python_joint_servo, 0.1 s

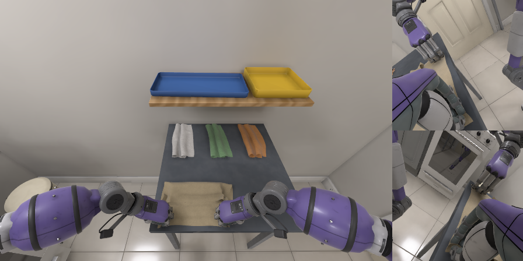R joints 41 53 -67 109 73 -44 -51, 284 -113 14, 0 0 -100, 0 100 0, 0, tips 16 43 121, 20 57 124, 4 59 124, -13 58 122. L joints 44 56 -72 109 76 -41 -52, 286 127 14, 0 0 -100, -1 100 0, 0, tips 16 -43 121, 21 -57 124, 4 -59 124, -13 -59 122. Torso joints 495. Base. Head 0 45. Camera 131 0 631, 71 0 -70, 0 -100 0
right.servo_j([0.709, 0.927, -1.174, 1.899, 1.274, -0.763, -0.897])
right.gripper.move(0.000)
right.move_thumb(0.016, 0.043, 0.121)
right.move_index(0.020, 0.057, 0.124)
right.move_middle(0.004, 0.059, 0.124)
right.move_ring(-0.013, 0.058, 0.122)
left.servo_j([0.772, 0.974, -1.255, 1.895, 1.326, -0.708, -0.913])
left.gripper.move(0.000)
left.move_thumb(0.016, -0.043, 0.121)
left.move_index(0.021, -0.057, 0.124)
left.move_middle(0.004, -0.059, 0.124)
left.move_ring(-0.013, -0.059, 0.122)
torso.move(0.495)
base.move(0.000, 0.000, 0.000)
head.move(-0.001, 0.780)

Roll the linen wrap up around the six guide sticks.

right.servo_j([0.709, 0.922, -1.175, 1.900, 1.266, -0.765, -0.888])
right.gripper.move(0.001)
right.move_thumb(0.016, 0.046, 0.121)
right.move_index(0.020, 0.055, 0.123)
right.move_middle(0.004, 0.057, 0.123)
right.move_ring(-0.013, 0.057, 0.122)
left.servo_j([0.773, 0.969, -1.256, 1.896, 1.320, -0.710, -0.905])
left.move_thumb(0.016, -0.046, 0.121)
left.move_index(0.021, -0.054, 0.123)
left.move_middle(0.004, -0.057, 0.123)
left.move_ring(-0.013, -0.057, 0.122)
